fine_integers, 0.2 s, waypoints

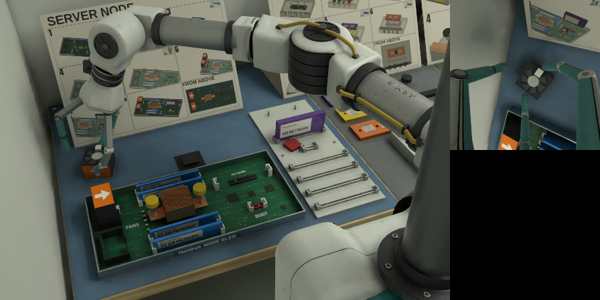R 662 280 890, 12 34 -93, -25 -90 -36, 76, tips 0 -45 200, 38 22 200, -38 22 200. Camera -167 242 1575, 71 -23 -66, -33 -94 -2
66152,28042,88962,-27470,3801,-1067,7617,0,-4504,19978,3839,2193,19978,-3825,2214,19956

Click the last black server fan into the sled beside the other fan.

66251,28424,87966,-27466,3807,-1087,7673,0,-4525,19980,3874,2205,19982,-3825,2191,19953
